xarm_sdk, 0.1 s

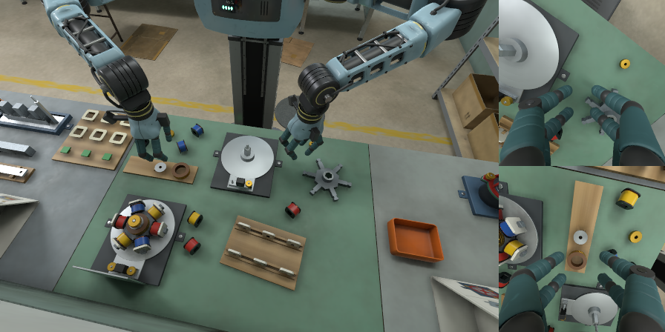R 500 -161 116, 0 0 -100, -98 -18 0, 48, tips 19 -32 131, 19 32 131, -19 32 131, -19 -32 131. L 413 209 85, 1 -1 -100, -52 86 -1, 26, tips 19 21 131, 19 -21 131, -19 -21 131, -19 20 131. Base. Camera 839 146 647, -52 -10 -85, -19 98 0
right.set_servo_cartesian([500.4, -160.7, 115.7, -179.9, 0.0, -79.6])
right.set_gripper_position(369)
right.move_thumb(18.6, -32.2, 131.1)
right.move_index(18.6, 32.4, 131.4)
right.move_middle(-18.6, 32.0, 131.1)
right.move_ring(-18.6, -32.1, 131.2)
left.set_servo_cartesian([412.7, 208.8, 85.5, -179.2, 0.1, -148.8])
left.set_gripper_position(196)
left.move_thumb(18.9, 20.9, 131.4)
left.move_index(18.6, -21.0, 131.3)
left.move_middle(-18.6, -20.5, 130.9)
left.move_ring(-18.6, 20.4, 131.1)
base.move(0.0, 0.0, 0.0)

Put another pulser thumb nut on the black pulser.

right.set_servo_cartesian([500.5, -160.5, 116.0, -179.8, 0.0, -79.6])
right.set_gripper_position(371)
right.move_thumb(18.6, -32.3, 131.0)
right.move_index(18.6, 32.7, 131.4)
right.move_middle(-18.6, 32.2, 131.0)
right.move_ring(-18.6, -32.2, 131.1)
left.set_servo_cartesian([360.8, 247.7, 65.0, -179.8, -0.2, -172.8])
left.set_gripper_position(199)
left.move_index(18.6, -21.5, 130.6)
left.move_middle(-18.6, -20.3, 130.5)
left.move_ring(-18.6, 20.2, 130.7)
